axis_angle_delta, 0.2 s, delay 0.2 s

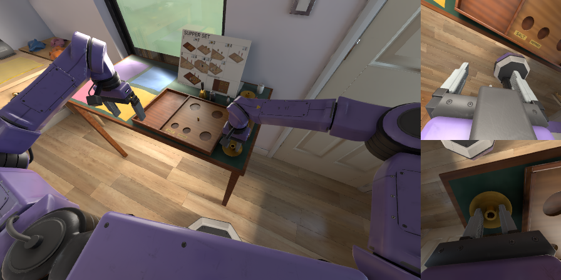R 476 -16 35, 0 0 -100, 24 97 0, 36. L 441 387 185, 0 0 -100, 0 -100 0, 94. Base. Head 11 54. Camera 122 14 554, 57 11 -81, 19 -98 0

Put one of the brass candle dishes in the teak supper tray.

right position: 0.0 -0.1 -0.2; rotation: 0.51 -0.83 -0.23 0.1; gripper: 0.0
left position: 0.0 0.0 0.0
